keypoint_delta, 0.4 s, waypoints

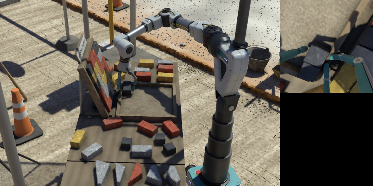R -106 1389 2012, -9 100 0, -99 -9 5, 51, tips 0 -65 200, 13 8 200, -13 8 199. Base. Camera 2288, 0 58 82, 100 0 0

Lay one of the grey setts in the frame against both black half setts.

R491487501495500501504501500t500500500i500499500m500500500 B500500500
